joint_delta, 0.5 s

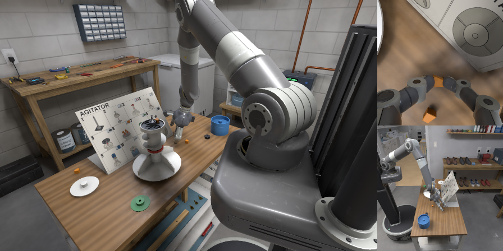R joints 37 53 -15 102 49 36 -40, 487 -384 27, 26 8 -96, 39 -92 3, 11, tips 0 -21 175, 30 121 160, 0 14 178, -30 118 163. Torso joints 795. Base. Camera 104 422 605, 31 -81 -49, -94 -35 -1

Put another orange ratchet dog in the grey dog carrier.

R408376417577465537623489t500505498i500485511m500491497r500487509 B500500500
